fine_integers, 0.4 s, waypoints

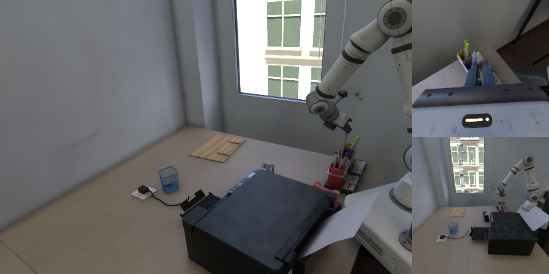R 424 -6 242, 13 -73 -67, -99 -17 0, 10. Base. Camera -523 786 785, 88 -19 -43, -26 -96 -9
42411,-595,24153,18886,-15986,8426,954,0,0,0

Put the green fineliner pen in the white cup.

42333,-448,22052,18867,-15983,8415,0,-1,0,3
